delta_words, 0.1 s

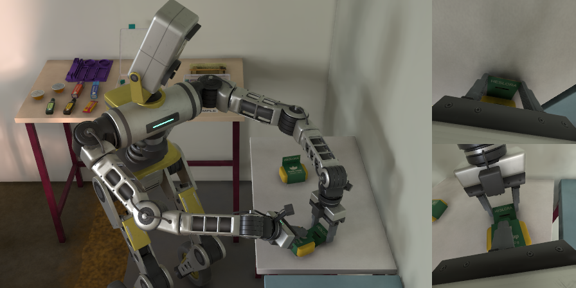R 229 1163 1097, 75 54 39, 46 0 -89, 0. L 296 1192 1131, -7 100 -3, 46 0 -89, 64. Base. Camera 1992, -1 60 80, 100 2 0

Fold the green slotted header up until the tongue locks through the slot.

R left 1 down 5 near 1 tipleft 1 L right 0 close 1
